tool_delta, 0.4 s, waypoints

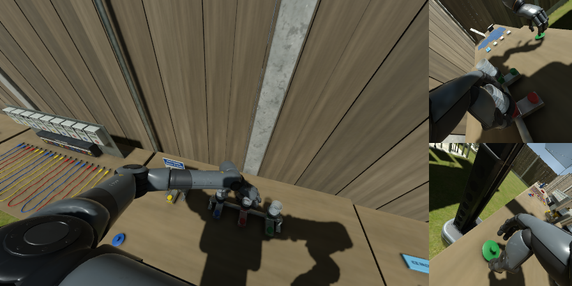R 343 760 -69, 0 100 1, -100 0 9, 55, tips 17 11 124, 27 82 125, 6 82 125, -16 83 121. L 155 691 312, 0 100 -2, -96 1 27, 53, tips 18 -12 123, 27 -81 124, 6 -82 125, -15 -74 121. Base. Camera 812, 0 68 73, 100 0 0

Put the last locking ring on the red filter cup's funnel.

R499501500500500501499t500500500i499500500m500500500r500500500 L499502502499500530486t500485498i499510499m500508499r500500500 B500500500
